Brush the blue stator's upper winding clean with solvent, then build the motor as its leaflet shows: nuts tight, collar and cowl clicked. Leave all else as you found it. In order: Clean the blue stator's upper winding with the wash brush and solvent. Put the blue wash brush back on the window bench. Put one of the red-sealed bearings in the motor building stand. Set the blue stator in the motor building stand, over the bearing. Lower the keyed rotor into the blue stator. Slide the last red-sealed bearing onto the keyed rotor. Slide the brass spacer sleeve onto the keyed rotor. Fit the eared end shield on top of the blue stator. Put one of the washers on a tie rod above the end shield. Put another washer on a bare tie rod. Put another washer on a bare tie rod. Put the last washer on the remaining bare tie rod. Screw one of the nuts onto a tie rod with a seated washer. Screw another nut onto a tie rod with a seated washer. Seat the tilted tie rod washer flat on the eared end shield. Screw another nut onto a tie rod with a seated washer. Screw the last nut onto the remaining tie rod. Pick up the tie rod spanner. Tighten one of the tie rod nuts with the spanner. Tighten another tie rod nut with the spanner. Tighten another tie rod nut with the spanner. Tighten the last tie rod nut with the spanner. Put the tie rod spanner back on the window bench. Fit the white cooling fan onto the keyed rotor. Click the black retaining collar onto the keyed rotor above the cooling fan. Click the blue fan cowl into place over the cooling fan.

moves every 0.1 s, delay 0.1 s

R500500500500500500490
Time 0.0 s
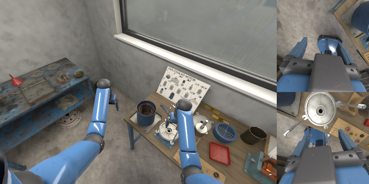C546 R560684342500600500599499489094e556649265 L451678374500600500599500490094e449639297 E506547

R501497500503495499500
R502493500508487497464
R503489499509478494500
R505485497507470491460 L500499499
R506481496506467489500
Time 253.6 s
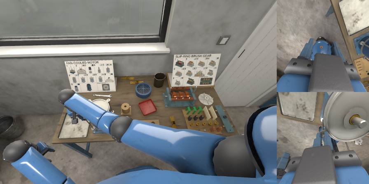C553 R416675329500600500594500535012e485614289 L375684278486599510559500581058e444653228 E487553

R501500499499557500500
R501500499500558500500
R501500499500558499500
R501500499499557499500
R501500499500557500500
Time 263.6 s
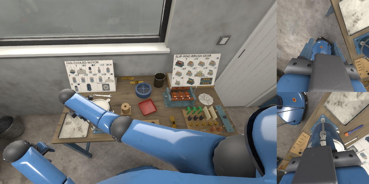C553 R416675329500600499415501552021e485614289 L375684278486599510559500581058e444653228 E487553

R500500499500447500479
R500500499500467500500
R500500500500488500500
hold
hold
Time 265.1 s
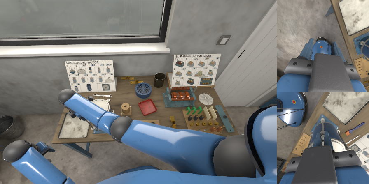C553 R416675329500600500432500574012e486614289 L375684278486599510559500581058e445653228 E487553

R502499500499558499500
R502500500500557499500
R502500499500557499500
R503500499500557499500
R503500499499557499500
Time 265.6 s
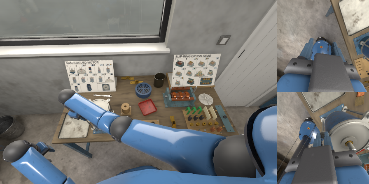C553 R416675329500600500534500594012e485614289 L375684278486599510559500581058e445653228 E487553

R502500498499557500500
R502500498499557500500
R502500498499557500500
R502500498499557499500
R502500498499557499500
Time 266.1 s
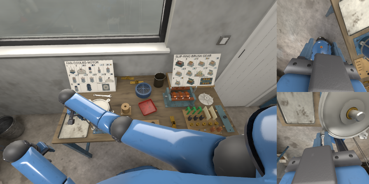C553 R416675329500600500599500514012e485614289 L375684278486599510559500581058e444653228 E487553

R501500498499557500500
R501500498500558500500
R501500498500558500500
R501500498499557500500
R500500498499557500500
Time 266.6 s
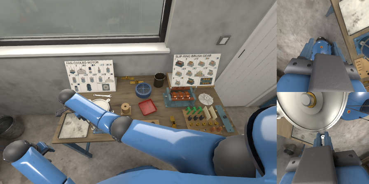C553 R416675329500600500557500418012e485614289 L375684278486599510559500581058e444653228 E487553

R500500499499557499500
R500500499500553499510
R500500499500533500508
R500500499499512501500
hold
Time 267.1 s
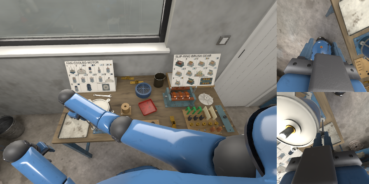C553 R416675329501600500469501405012e485614289 L375684278486599510559500581058e444653228 E487553

R500500499500500500500
hold
hold
hold
hold
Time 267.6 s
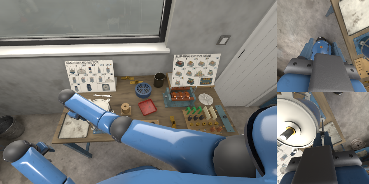C553 R416675329500600500467500406018e485614289 L375684278486599510559500581058e444653228 E487553

hold
hold
hold
R501500501500477500500
R501500501500453500500
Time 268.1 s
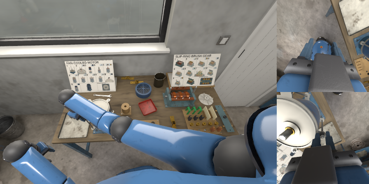C553 R416675329500600500467500406020e485614289 L375684278486599510559500581058e444653228 E487553

R500500502500445501500
R499500502500445501500
R499500501500445500500
R500500500500445500500
R500499499500445501500
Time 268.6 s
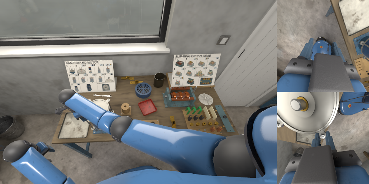C553 R416675329501600500559499420020e485614289 L375684278486599510559500581058e444653228 E487553

R501499499500445501500
R501499500500445500500
R500500500500445500500
R499500500500445500500
R500500501501445500500
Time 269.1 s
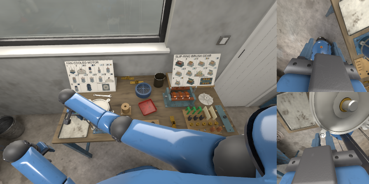C552 R416675329500600499599500511020e485614289 L375684278486598510559500581058e444653229 E487553

R500500501500445501500
R500500500500445501500
R500500500500445500500
R500499499500445500500
R500500501500446500500
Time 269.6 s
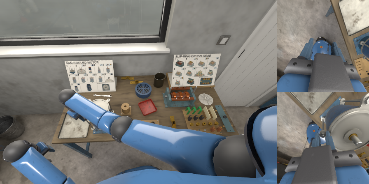C553 R416675329500600500540500592020e485614289 L375684278486599510559500581058e444653228 E487553

R500500500500445500500
R500500500500445501500
R500500500500449501480
R500499500501469500500
R500499500501489500500
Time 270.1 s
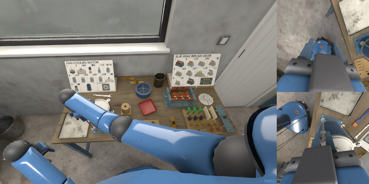C553 R416675329500600499442501582020e485614289 L375684278486599510559500581058e444653228 E487553

hold
R501500499
hold
hold
hold
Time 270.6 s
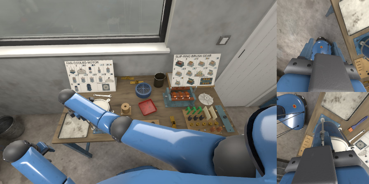C553 R416675329500600500434500576012e485614289 L375684278486599510559500581058e444653228 E487553

R501500499499523500500
R501500499499546500500
R501500499500554500500
R501500499500554499500
R501500499499554499500
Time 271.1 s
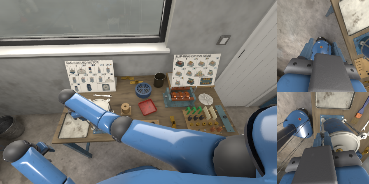C553 R416675329500600500484500599012e485614289 L375684278486599510559500581058e444653228 E487553

R501500499499554500500
R501500499500554500500
R501500499499553500500
R501500499499554500500
R501500499499554500500
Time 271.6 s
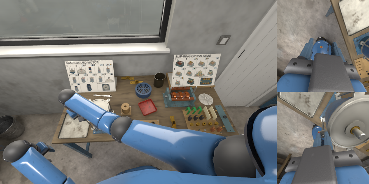C553 R416675329500600500576500565012e485614289 L375684278486599510559500581058e444653228 E487553

R501500499500554499500
R501500499499554499500
R501500500499554500500
R501499500500554500500
R501499500500554500500
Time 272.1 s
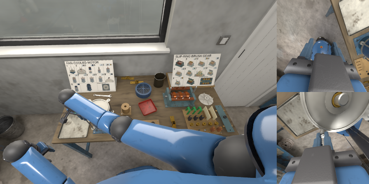C553 R416675329500600500595500468012e485614289 L375684278486599510559500581058e444653228 E487553

R501499499500554500500
R502499499500554499500
R502499499500553499500
R502499499500545500500
R502499499500536500500
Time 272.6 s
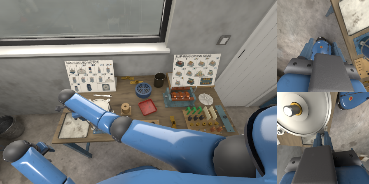C553 R416675329500600500523500403012e486614289 L375684278486599510559500581058e445653228 E487553

R502499499499526499500
R502499499499517499500
R501499499500509500500
R501499499500504500500
hold
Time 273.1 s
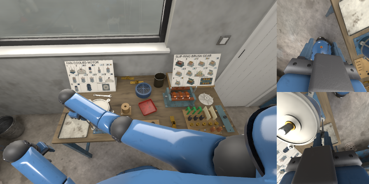C553 R416675329500600500481500402012e485614289 L375684278486599510559500581058e445653228 E487553

hold
hold
hold
hold
hold
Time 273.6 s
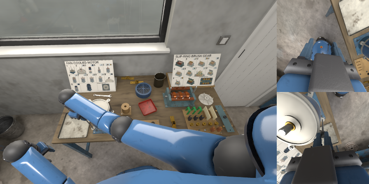C553 R416675329500600500480500402012e485614289 L375684278486599510559500581058e445653228 E487553

hold
R501499499500501500515
hold
hold
hold
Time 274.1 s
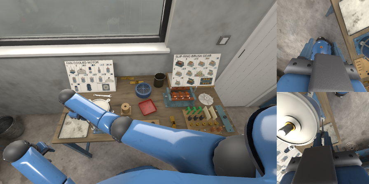C553 R416675329500600500479500402012e486614289 L375684278486599510559500581058e445653228 E487553

hold
hold
R500496501500499500500
R500490501
R502488501500492501500
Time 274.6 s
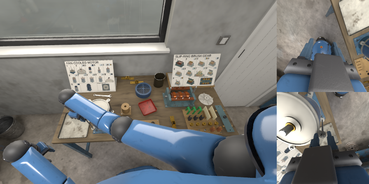C553 R416675329500600500480500402027e485614289 L375684278486599510559500581058e444653228 E487553

R507491500501481501500
R511494500501472501500
R513495501501466500500
R514497502501464500500
R514498502501463500500
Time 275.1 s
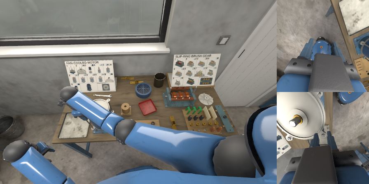C553 R420670330499600501519501402027e489619288 L375684278486599510559500581058e444653228 E487553

R515498502501463500500
R516498502501464500500
R516498503501464500500
R518497503502463500500
R519498503502463500500
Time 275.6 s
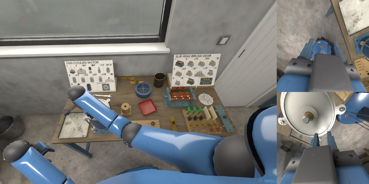C553 R429669331497600502578503437027e496626287 L375684278486599510559500581058e444653228 E487553

R519499503503463500500
R518499502503463500500
R517499501503463500500
R517500501503463500500
R517501501503464499500
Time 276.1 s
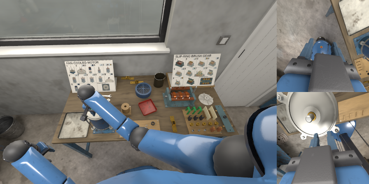C553 R439668332495600504600505503027e504633285 L375684278486599510559500581058e444653228 E487553

R516501500502464498500
R516502499501463497500
R514505499499468496500
R511507499497478495500
R507507498497487495500
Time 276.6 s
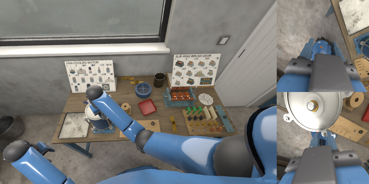C553 R447669332496600503576501565027e509637284 L375684278486599510559500581058e444653228 E487553

hold
hold
R500499500500500500500
hold
hold
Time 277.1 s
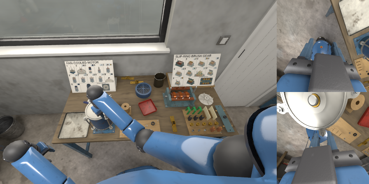C553 R449671332500600500568500573027e509636284 L375684278486599510559500581058e444653228 E487553

R500503502
R499505504501500500500
R499505503
R500504500
R501503499
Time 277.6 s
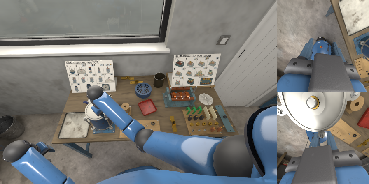C553 R449673333500600500568500573027e509636284 L375684278486599510559500581058e444653228 E487553

hold
hold
R500499500500500500473
hold
hold
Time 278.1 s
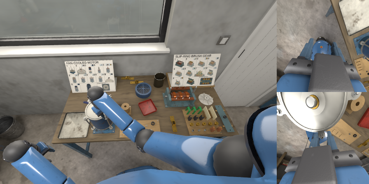C553 R449674333500600500568499573027e509636284 L375684278486599510559500581058e444653228 E487553

R500500500
hold
hold
hold
hold
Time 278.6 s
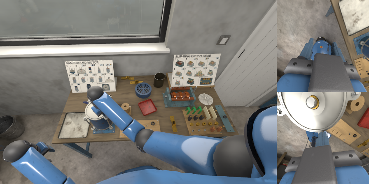C553 R449673333500600501568499573001e509636284 L375684278486599510559500581058e444653228 E487553

R500492500501500501500
R501484500502500503500
R509486501505500507500
R520495502508500509500
R534508501506500506500
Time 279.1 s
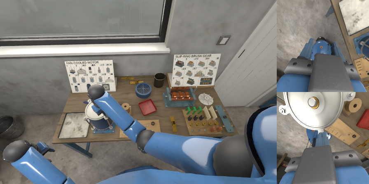C553 R451669333495600505568500573001e512638283 L375684278486599510559500581058e445653228 E487553

R543520501
R542533504499500498500
R536542507497500495500
R530547508496501495500
R526549509496501495500
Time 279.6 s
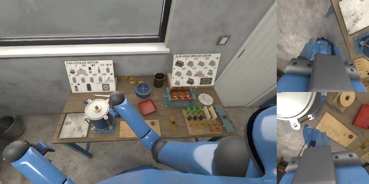C552 R470682335493599508568499573001e527647275 L375683278486598510559500581058e444653229 E487553

R526550508496500496500
R527549508497500497500
R527549508498500498500
R526548507499500499500
R521546505
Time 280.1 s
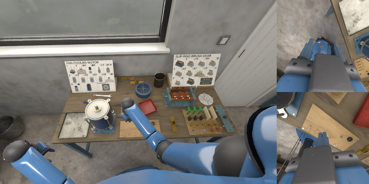C553 R485710339499600500568500573001e533648275 L375684278486599510559500581058e444653228 E487553

R514541503
R506531502
R502520501
R500510500500500500500
hold
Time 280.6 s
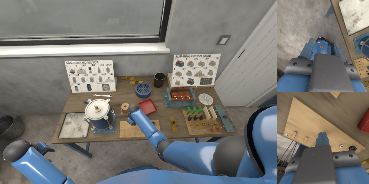C553 R492730341500600500568500573001e534648276 L375684278486599510559500581058e444653228 E487553

hold
hold
R500501500
R500503500500500500517
hold
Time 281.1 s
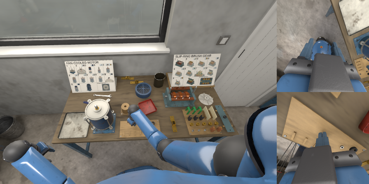C553 R492731341500600500568501573001e533648277 L375684278486599510559500581058e444653228 E487553

hold
hold
hold
hold
R501500500
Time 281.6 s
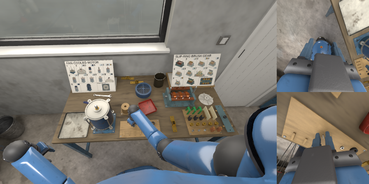C553 R492731341500600500568501573018e533648277 L375684278486599510559500581058e444653228 E487553

R503500503
R505500505
R506499506
R505499505500500500512
R504495502
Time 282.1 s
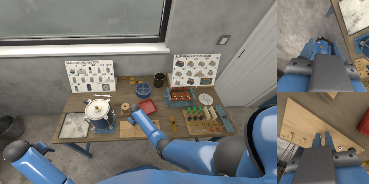C553 R494731343499600500568501573018e534647278 L375684278486599510559500581058e444653228 E487553

R502491499
R501488496
R501488495
R501493496
hold
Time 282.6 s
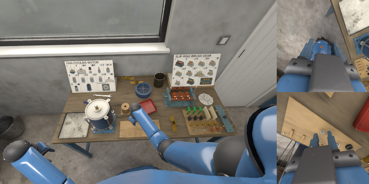C553 R495726342499600500568501573030e535648276 L375684278486599510559500581058e444653228 E487553

hold
hold
hold
hold
R499507500500500499500
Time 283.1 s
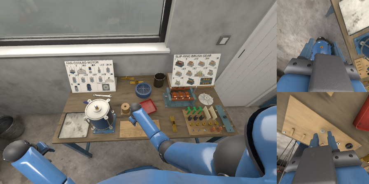C553 R495726342499600500568501573030e535649275 L375684278486599510559500581058e444653228 E487553

R498515500
R499517500
R500515500
R500511501501500500500
R500507500
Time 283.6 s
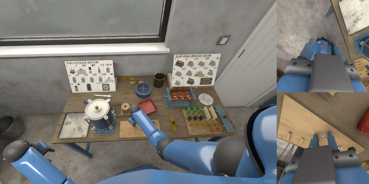C553 R495733342501600499568500573030e534648278 L375684278486599510559500581058e444653228 E487553

R500504499
hold
hold
R500502499500500500483
hold
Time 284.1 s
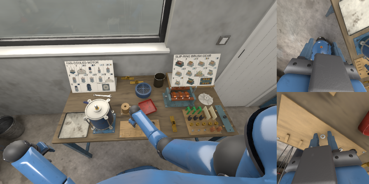C552 R495735343501600500568499573030e533647279 L375684278486598510559500581058e444653229 E487553

hold
hold
hold
hold
R500502500500500500497
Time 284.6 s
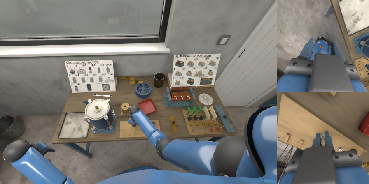C552 R495735342501600500568499573015e533647278 L375684278486599510559500581058e444653229 E487553

hold
hold
hold
R500492500
R499480500
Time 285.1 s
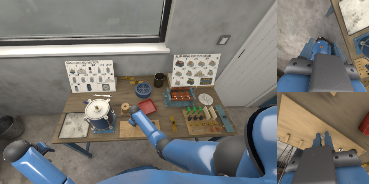C552 R495735342501600500568499573014e533647278 L375684278486599510559500581058e444653229 E487553

R495467499
R489457497
R481452494
R475450492500500501500
R472449492501500501500
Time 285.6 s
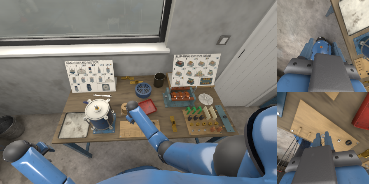C553 R490716341501600501568499573014e534649274 L375683278486599510559500581058e444653228 E487553

R472449493502500502500
R472449493503500503500
R472449492503499504500
R469451492503499504500
R465455492503500504500
